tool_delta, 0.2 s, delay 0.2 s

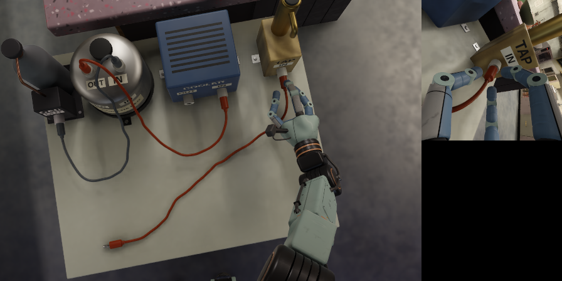R 183 1031 251, -22 30 93, 81 -46 35, 35, tips 0 -25 146, 22 13 146, -22 13 147. Base. Camera 1096, 0 99 12, 100 0 0

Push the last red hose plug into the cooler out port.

R528479445496475504501t500500500i500500500m500500500
